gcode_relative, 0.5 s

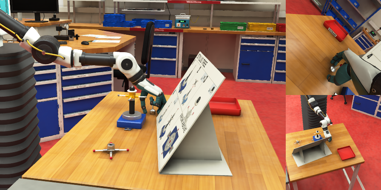R 680 -149 15, 0 0 -100, 100 4 0, 39, tips 15 19 125, 24 74 125, 7 74 125, -10 41 63, -22 40 56. Base. Camera 619 -1398 437, 2 96 -28, 100 -1 2

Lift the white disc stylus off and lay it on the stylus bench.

G91 G1 X-1.9 Y-2.5 Z62.9 A1.0 B-0.2 C-1.0 S39.5
M100 (ring) 0.1 -2.1 2.1
M100 (little) 0.0 -0.7 3.2
